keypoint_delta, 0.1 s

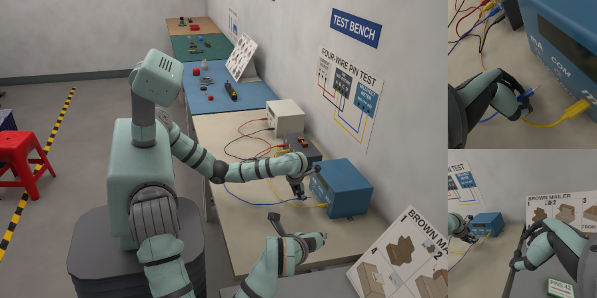R 200 655 635, -4 61 79, 100 0 4, 17, tips 14 19 90, 14 60 91, 6 37 62. L 295 861 1020, 34 87 -35, 18 -42 -89, 2, tips 15 -27 91, 16 -46 92, 6 -37 53. Base. Camera 1709, 0 52 85, 100 1 0

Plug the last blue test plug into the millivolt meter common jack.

R500500500495500500504500500t500500500m500500500 L512499503502502505502498497t501492497i501506497m500500500 B500500500
